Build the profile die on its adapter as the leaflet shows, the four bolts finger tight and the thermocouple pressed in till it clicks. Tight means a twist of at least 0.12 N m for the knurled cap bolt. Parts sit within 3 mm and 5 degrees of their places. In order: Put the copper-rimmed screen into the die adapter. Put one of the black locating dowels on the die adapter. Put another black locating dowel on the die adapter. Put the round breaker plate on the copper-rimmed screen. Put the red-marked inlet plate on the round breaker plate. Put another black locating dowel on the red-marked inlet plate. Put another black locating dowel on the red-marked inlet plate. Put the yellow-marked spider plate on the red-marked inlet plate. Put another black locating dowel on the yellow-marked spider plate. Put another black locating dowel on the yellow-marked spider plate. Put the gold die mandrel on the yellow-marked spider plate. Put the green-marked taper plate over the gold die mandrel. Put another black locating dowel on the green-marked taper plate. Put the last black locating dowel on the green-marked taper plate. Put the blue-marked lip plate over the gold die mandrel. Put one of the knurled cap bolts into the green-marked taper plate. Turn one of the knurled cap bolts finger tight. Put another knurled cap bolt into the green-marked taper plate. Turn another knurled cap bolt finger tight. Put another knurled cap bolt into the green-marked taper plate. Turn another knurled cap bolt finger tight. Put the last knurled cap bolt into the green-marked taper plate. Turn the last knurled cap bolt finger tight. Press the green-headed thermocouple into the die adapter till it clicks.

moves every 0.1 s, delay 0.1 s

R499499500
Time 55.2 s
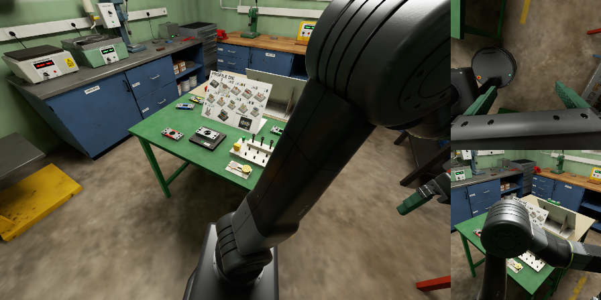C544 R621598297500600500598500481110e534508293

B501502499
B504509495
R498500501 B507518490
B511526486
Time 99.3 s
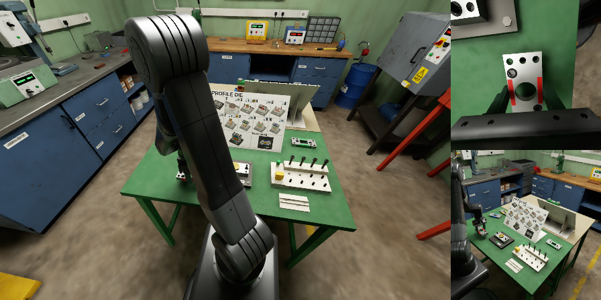C544 R463654370500600500481500402058e477518326

R558472514
R562482515500499500500
R563487515
R562492514500499499500
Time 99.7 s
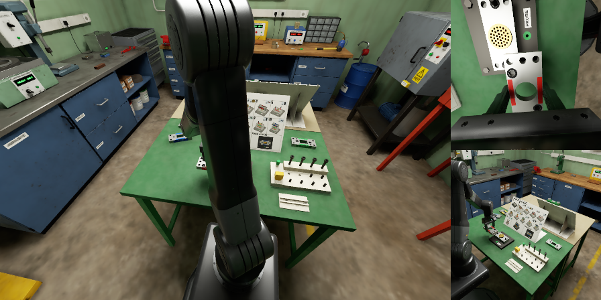C544 R488644376499600500482500402058e493512320

R557496513
R540505508
R522511504
R508508501
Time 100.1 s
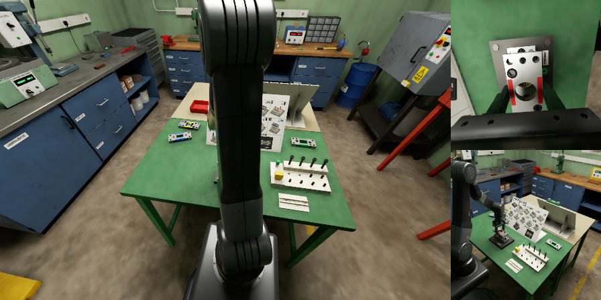C544 R508645381500600500483500402058e502512325

R502501500
hold
hold
R501501499500499500500
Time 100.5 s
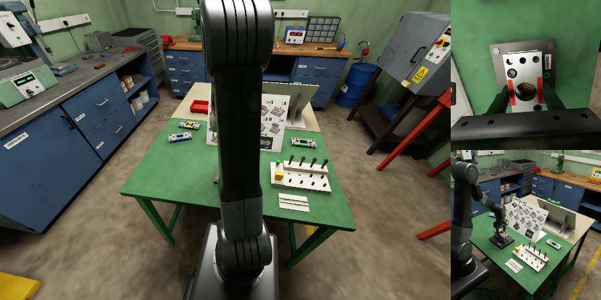C544 R510647381500600500483500401058e502513328

R501504499
R500506499
R500506499
R500506499
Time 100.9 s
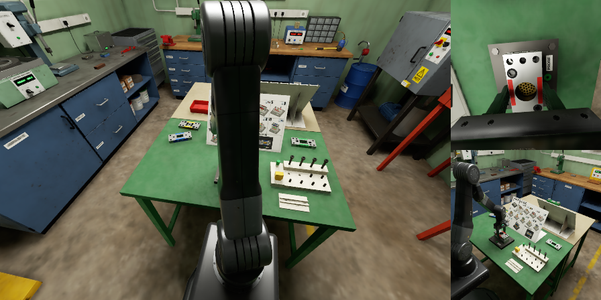C544 R510650381500600500484500401058e502514330

R500505499
hold
R500498499
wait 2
R501500499500500500514
R500500499501500500510
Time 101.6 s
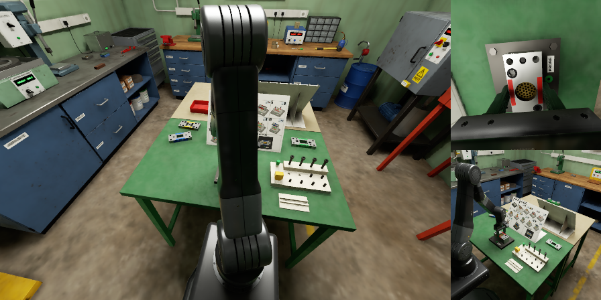C544 R510653381500600500484500401058e501516333

hold
R500501499500500500500
R501500499
hold
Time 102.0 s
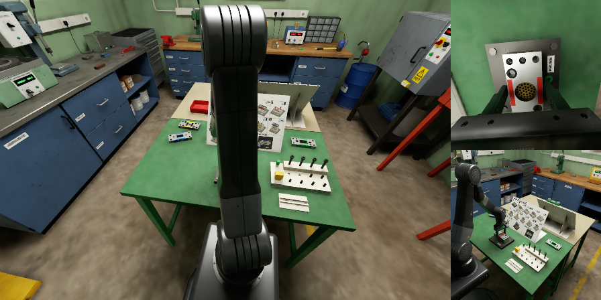C544 R510653381500600500484500401068e501516333

hold
hold
R503491499500499500500
R508483498500496500500
R525479497500488500500
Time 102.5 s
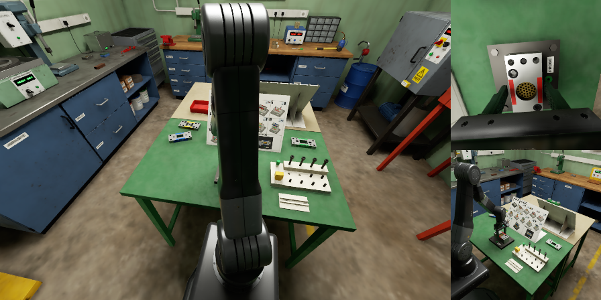C544 R511651381500600500485500401068e502515332

R543480496500479500500
R554488494500473500500
R558496493500471500500
R559501494500471500500
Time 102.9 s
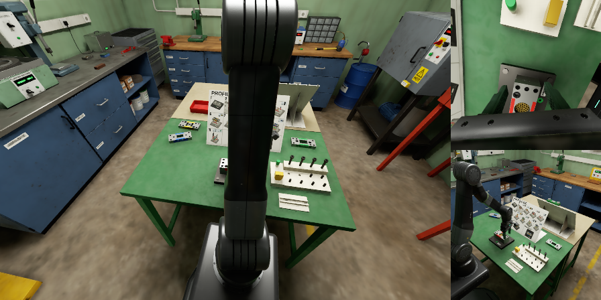C544 R530644380500600501518501402068e510512326

R559502494500471499500
R559502493499470499500
R559502493499470499500
R559503493500470499500
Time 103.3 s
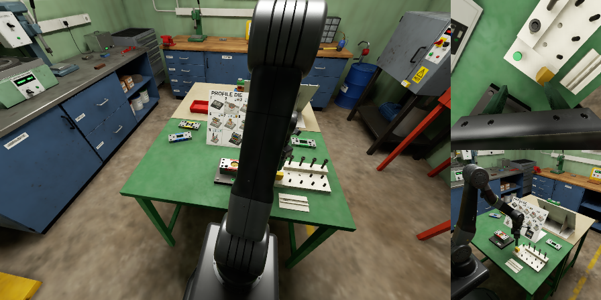C544 R555645377499600500559501419068e521514328

R558503493500470499500
R558503494499471499500
R558503494499471500500
R555505494500472500500
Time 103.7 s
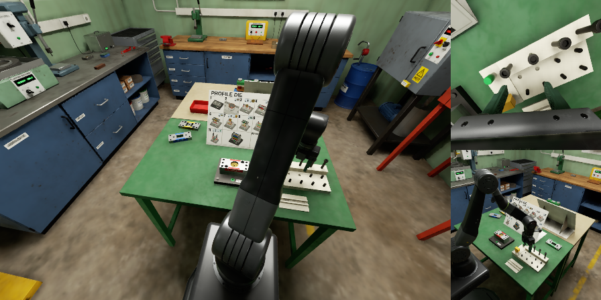C544 R581646375499600500588501453068e534518331

R549509495500476499500
R531513496500484499500
R514515498500492499500
R504510499500497499500
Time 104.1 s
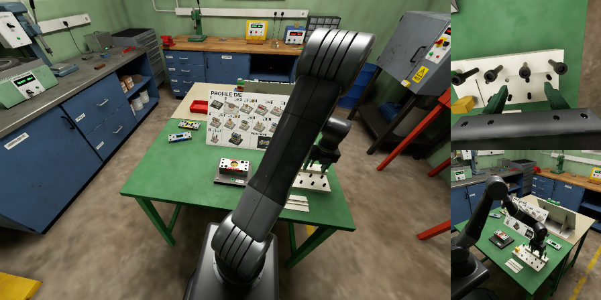C544 R598650373499600500598501481068e547524334

hold
hold
hold
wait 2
R497499499
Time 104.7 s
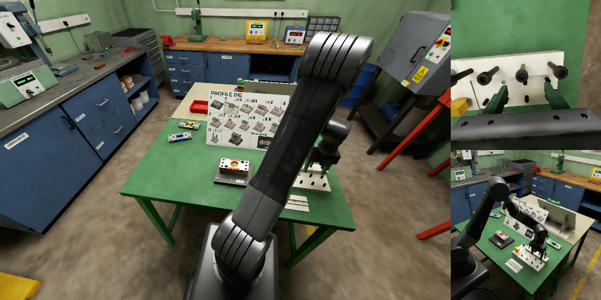C544 R599652373500600500599500483068e549525336

hold
hold
hold
R499508500500500500460
R499516500500500500460
